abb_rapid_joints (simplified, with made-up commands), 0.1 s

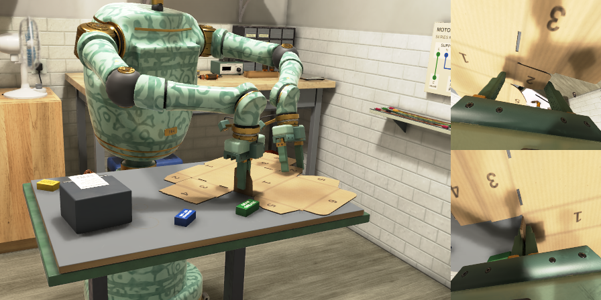R joints 83 30 -81 75 109 -105 -102, 581 -190 43, 0 1 -100, 1 100 1, 2. L joints 94 21 -105 85 90 -67 90, 587 57 31, 31 -16 -94, 2 99 -16, 80. Torso joints 277. Base. Camera 1217 -1135 453, -57 78 -27, 80 60 4
T_ROB_R: MoveAbsJ [83.0,29.8,-80.8,74.8,109.0,-104.5,-102.1], v10, fine, tool0;
T_ROB_R: g_MoveTo 2.2;
T_ROB_L: MoveAbsJ [93.9,20.8,-104.8,84.6,89.5,-67.1,90.1], v10, fine, tool0;
T_ROB_L: g_MoveTo 80.4;
Set_torso [276.6];
Set_base [0.0,0.0,0.0];

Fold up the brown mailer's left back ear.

T_ROB_R: MoveAbsJ [82.5,29.7,-80.9,74.8,108.3,-103.9,-102.3], v20, fine, tool0;
T_ROB_R: g_MoveTo 0.0;
T_ROB_L: MoveAbsJ [94.7,22.2,-104.4,85.7,90.7,-65.0,88.9], v60, fine, tool0;
T_ROB_L: g_MoveTo 80.0;
Set_torso [277.6];
